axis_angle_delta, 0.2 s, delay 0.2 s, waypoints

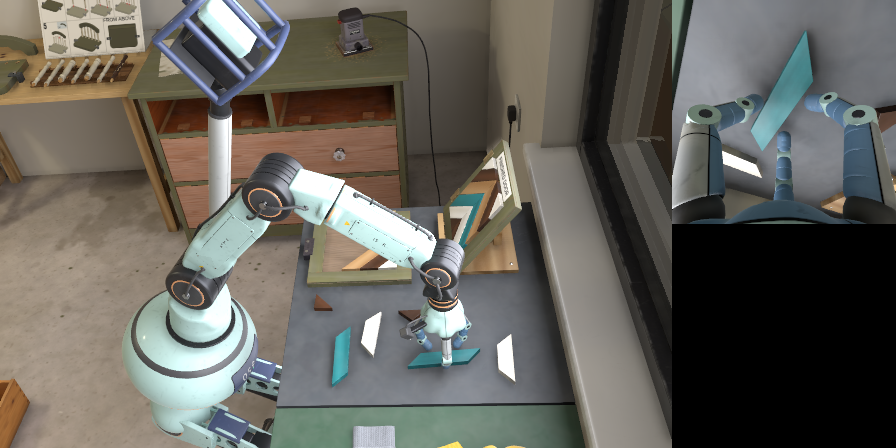R 545 -5 24, 0 -1 -100, -33 94 0, 52, tips 0 -34 146, 30 17 147, -29 17 147. Base. Camera 767 -947 1226, -31 69 -65, 94 32 -11

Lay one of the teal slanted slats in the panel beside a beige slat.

position: 0.0 0.0 0.0; gripper: 2.8; thumb: 0.0 1.2 0.0; index: -1.0 -0.6 0.0; middle: 1.1 -0.6 0.0
base: 0.0 0.0 0.0
